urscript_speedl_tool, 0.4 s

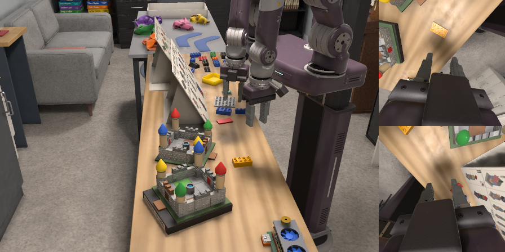R 157 590 1285, -1 100 -1, -95 -1 31, 43. L 214 585 1097, -1 100 0, 89 1 46, 43. Base. Camera 770, 0 48 88, 100 0 0

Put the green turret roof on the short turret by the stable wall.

speedl(in_tool([-0.025, -0.009, -0.004, 0.00, 0.00, 0.00]), a=5) # right
rq_move(139) # right
speedl(in_tool([0.000, 0.000, 0.000, 0.00, 0.00, 0.00]), a=5) # left
rq_move(139) # left
set_base([0.000, 0.000, 0.000])
